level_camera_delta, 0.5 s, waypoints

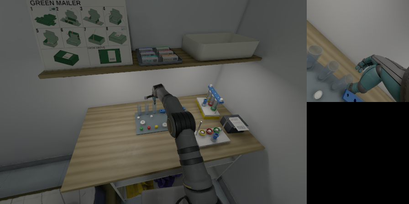R 7 571 695, 0 100 7, -10 -7 99, 43, tips 12 11 104, 17 67 105, 4 67 105. Base. Camera 710, 0 64 77, 100 0 0

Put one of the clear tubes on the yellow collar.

R499546496499500501501t500502500i500498500m500498500 B500500500
